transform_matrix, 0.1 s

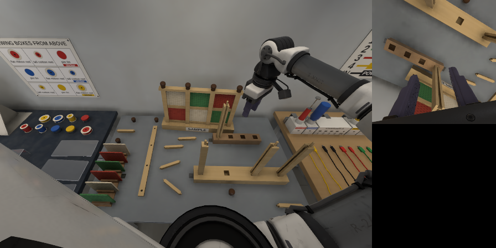R 735 0 1056, 0 1 -100, -91 42 0, 46. Base. Head 26 48. Camera 241 34 1454, 60 29 -74, 44 -90 0
matrix: -0.416 -0.909 -0.002 0.735 -0.909 0.416 0.005 0.000 -0.004 0.004 -1.000 1.056; gripper: 0.046
base: 0.000 0.000 0.000
head: 0.453 0.837

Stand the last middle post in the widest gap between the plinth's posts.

matrix: -0.558 -0.830 0.002 0.751 -0.830 0.558 0.008 0.023 -0.008 0.002 -1.000 1.055
